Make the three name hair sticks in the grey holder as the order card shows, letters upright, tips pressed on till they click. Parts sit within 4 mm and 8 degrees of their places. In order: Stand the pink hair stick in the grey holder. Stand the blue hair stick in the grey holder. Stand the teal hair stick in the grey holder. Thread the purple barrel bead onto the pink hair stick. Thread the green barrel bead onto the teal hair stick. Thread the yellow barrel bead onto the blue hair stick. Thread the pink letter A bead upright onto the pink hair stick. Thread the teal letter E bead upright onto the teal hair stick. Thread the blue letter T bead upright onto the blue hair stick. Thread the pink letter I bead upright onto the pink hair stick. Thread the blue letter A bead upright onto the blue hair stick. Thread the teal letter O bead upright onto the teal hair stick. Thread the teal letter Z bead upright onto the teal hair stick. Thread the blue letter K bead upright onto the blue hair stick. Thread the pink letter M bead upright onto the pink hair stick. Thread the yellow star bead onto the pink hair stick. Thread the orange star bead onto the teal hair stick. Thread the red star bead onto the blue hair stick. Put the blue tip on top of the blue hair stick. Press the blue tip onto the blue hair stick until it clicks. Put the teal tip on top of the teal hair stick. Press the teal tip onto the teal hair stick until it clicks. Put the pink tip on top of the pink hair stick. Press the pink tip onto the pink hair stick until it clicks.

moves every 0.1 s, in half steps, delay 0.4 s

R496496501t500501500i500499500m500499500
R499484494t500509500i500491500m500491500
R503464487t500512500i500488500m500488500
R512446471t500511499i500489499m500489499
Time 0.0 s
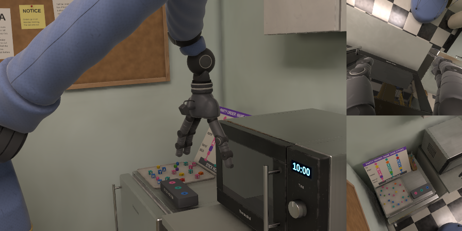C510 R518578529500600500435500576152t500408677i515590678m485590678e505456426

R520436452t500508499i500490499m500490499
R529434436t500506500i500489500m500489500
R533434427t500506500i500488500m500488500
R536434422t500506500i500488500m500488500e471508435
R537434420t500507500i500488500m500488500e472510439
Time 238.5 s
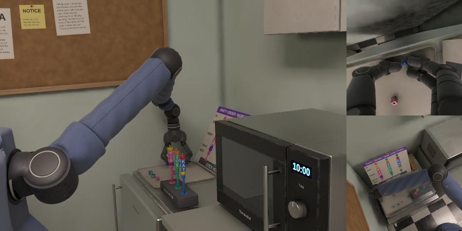C510 R498645722505600499600495504009t500484659i515516660m485515660e490518617

Rt500502498i500497498m500499499
Rt500506497i500494498m500499498
hold
Rt500504498i500496499
Ri500495498
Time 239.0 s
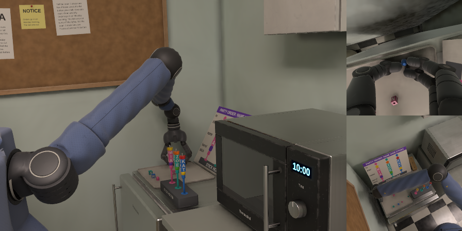C510 R498645722505600499600495504005t500484659i515514660m485508660e490518617

hold
Rt500504498
Ri500494498m500499500
R499494496
R499492496t500505497e503512505
R498488498m500499500e501510506
R498486498t500506497i500493497e497506507
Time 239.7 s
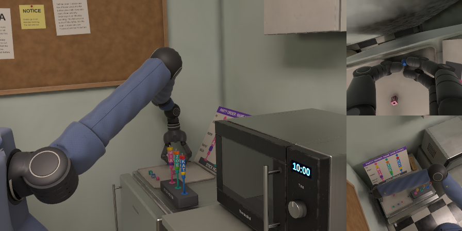C510 R498645722505600499600495504003t500485659i515514660m485508658e490518617

R498482498e495502507
R498478498m500499500e495500505
R498476498e495500505
R500476498t500506496
R500480498
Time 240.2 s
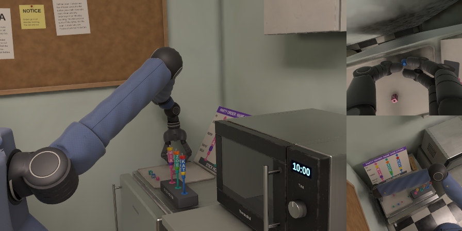C510 R498643722505600499600495504002t500485659i515513660m485507658e491517616

Ri500492496
Rt500507496m500499499
hold
hold
R498474490500512500500i500491496
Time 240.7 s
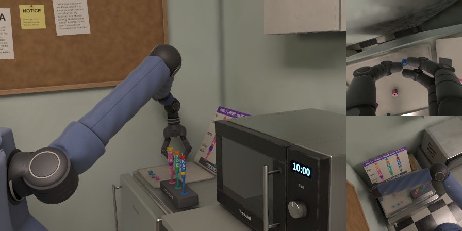C510 R498638722505600499600495504001t500486659i515513661m485506658e490515615

R498448482502524500500
R498432462502538500500t500508495
R501430440502550502500i500490495m500499499
R503434423503562503500t500509495m500498499e552492431
R503436415503570503500i500489495e559498423
R503444411502574502500e555502424
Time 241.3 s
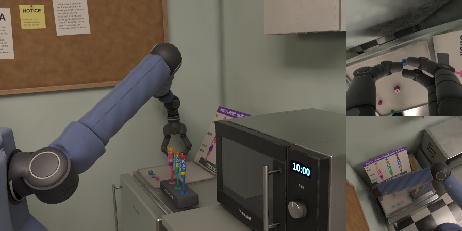C510 R498634720505600499600495495001t500486659i515514661m485505657e490513612

R499448414500574502500e545500428
R500454416499574504500e527486430
R502456418499576504500e522482432
R502460418498576502500e507468429
R502462420498576502500e498462429
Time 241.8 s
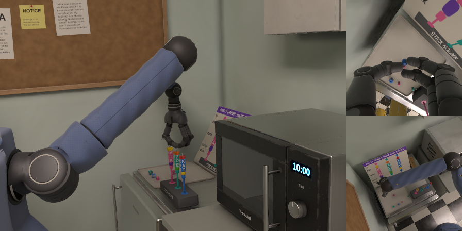C510 R499617701504600501580498441000t500486659i515514661m485503656e504509591

R500460420498574502500e496462427
R500462420499574504500e502472428
R502464420499574504500e500474426
R502466420498576502500e504484425
R500464420498576502500e497482425
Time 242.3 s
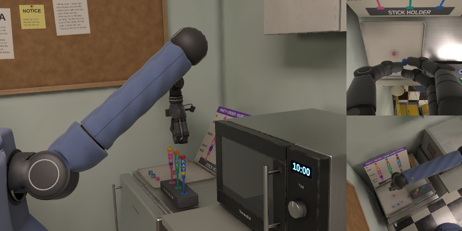C510 R500606679501600501523501403000t500486659i515514661m485503656e510502569

R500464418497574503500e489474423
R502462416497574505500e488476421
R501464414497574505500e498490418
R504464407497574503500e487486415
R503464405497574503500e489494412
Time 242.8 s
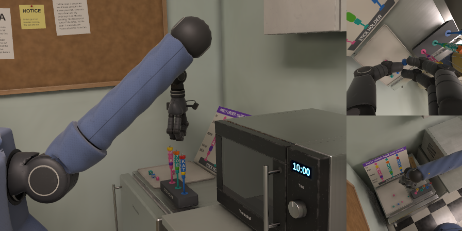C510 R501598659499600502460501408000t500486659i515514661m485503656e510495546

R503462403497572503500e481490408
R502466401495568505500e471484408
R502470407495558503500e478492419
R500478420495544503500e491508432
R502498444496528501500
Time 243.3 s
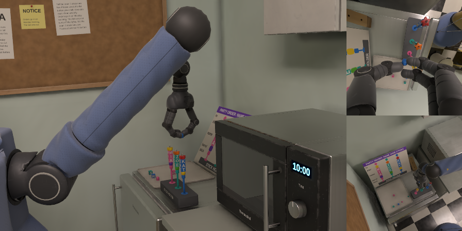C510 R503588633497600502408498462000t500486659i515514661m485503656e508492520

R501514467496518501500
R499516486
R497510497
R496504499
R497502497
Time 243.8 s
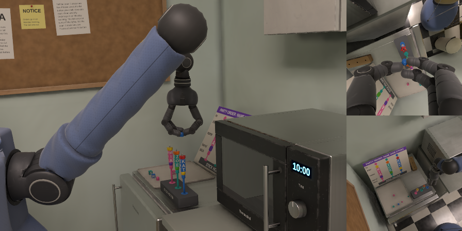C510 R504583611495600503401495509000t500486659i515514661m485503656e504492498

R497500497
hold
hold
hold
R495512497
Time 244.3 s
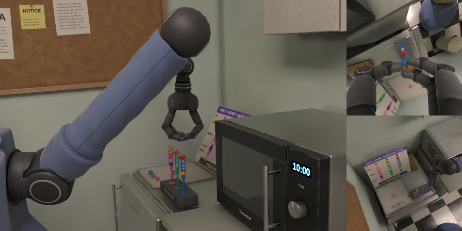C510 R504587610494600501401494513000t500486659i515514661m485503656e505494497

R495526495
R497532495
R497528497
R497522497
R497512497
R498506498
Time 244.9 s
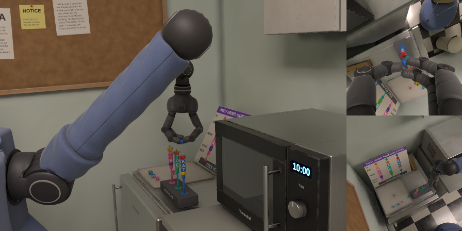C510 R503590609494600501401494512000t500486659i515514661m485503656e507496497

hold
hold
hold
R497502497
R497504497
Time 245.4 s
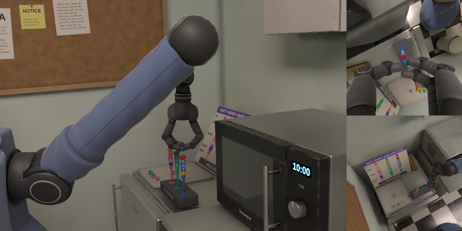C510 R503596609494600501401494512000t500486659i515514661m485503656e510499498

R498504498
R498504498
R498504498
R497502497
R497500497
hold
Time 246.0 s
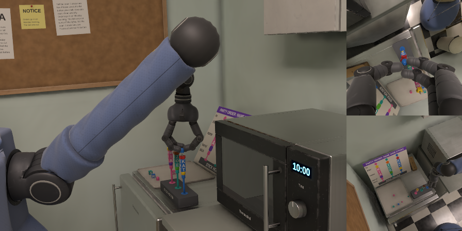C510 R503597609494600501401494512000t500486659i515514661m485503656e511499498

hold
R498500500
R498502500
R500504500
R500504500
R498506498
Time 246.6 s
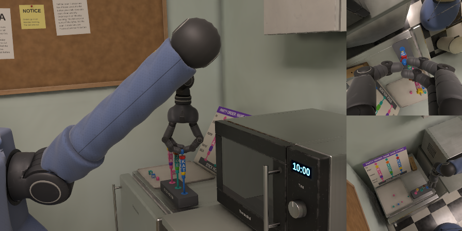C510 R503598609494600501401494512000t500486659i515514661m485503656e511500498

R498508498
hold
hold
hold
Rt500506497i500489495m500501501
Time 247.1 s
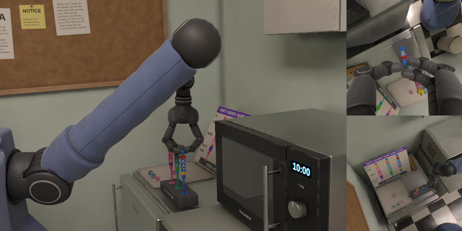C510 R503599609494600501401494512000t500486659i515514661m485503656e512500498

Rt500504498i500492497
R498502498t500502499i500497499
Rt500499500i500501500m500500499
Rt500498500i500502500m500502499
Rt500496500i500504501m500504500
Rt500495500i500504500m500505500
Rt500489499i500511499m500516502
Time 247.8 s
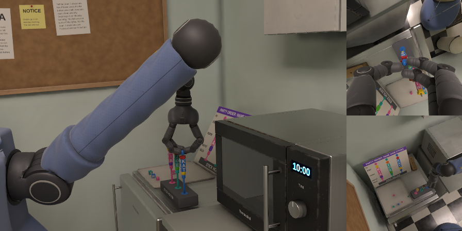C510 R504599609494600501401494512000t500486659i515514661m485504657e512501498

Rt500490500i500509499m500517503
Ri500506500m500514503
Rt500498500
hold
hold
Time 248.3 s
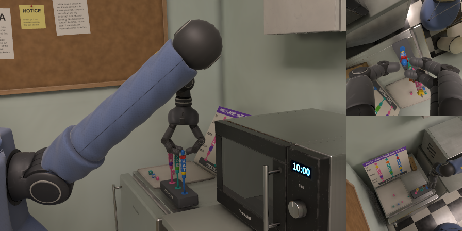C510 R504600609494600501401494512019t500477658i515522660m485515657e512501498

R497498497t500498500i500502499m500504500
R497512495499500496500t500494500i500506499m500507500
R496528493498500492500i500505500
R496546493498500492500
R497560495499500494500e519518510
R497564497i500501500e503498512
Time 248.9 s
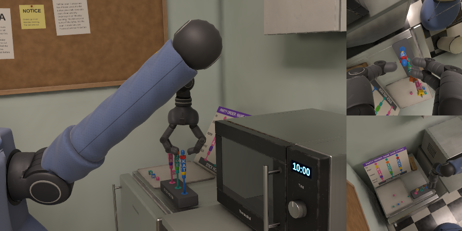C510 R504600609495600501401495512032t500472658i515527660m485527660e512501498

R497558497e496492511
R495546497e508506506
R497534497
R500520498
R498512498
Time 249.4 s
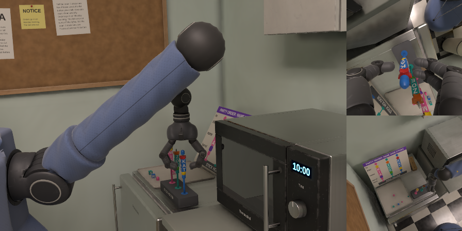C510 R504615608500600499401500512042t500467658i515531660m485531660e514502502

R496508499
R498508498
R498512498
R500514498
R500514498
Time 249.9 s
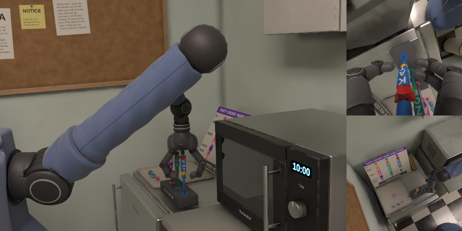C510 R503623608500600500401500512042t500467658i515532660m485531660e516504504

R498510498
hold
hold
hold
R498508498
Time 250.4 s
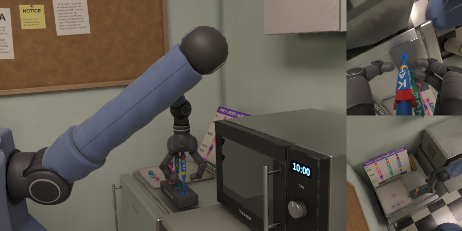C510 R503624608500600500401500512042t500467658i515532660m485531660e516505504

R498504498
R498502498
R498500498
R498496498
R498492498
R498480498
R498462498
R498440498
R498426498
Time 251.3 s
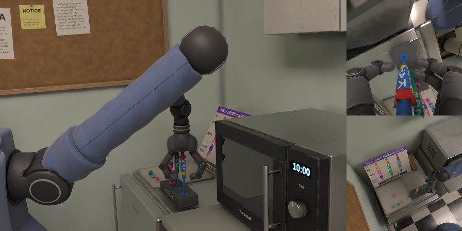C510 R503624608500600500401500512042t500467658i515532660m485531660e516505504

R498420498
R498420498
R498432498e469468491
R500448498e474474494
R500466498
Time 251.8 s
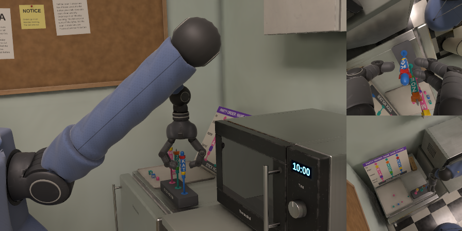C510 R503610608500600500401500512042t500467658i515532660m485531660e511499501

R498480498
hold
R498494498
R498494498
hold
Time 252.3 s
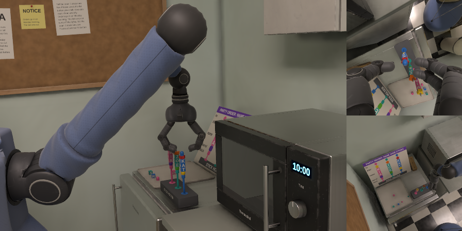C510 R503596608500600500401500512042t500467658i515532660m485531660e503492498

hold
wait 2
R497498488502518500500
R497500478502536500500
R498500472500544500500
R498500472500542500500
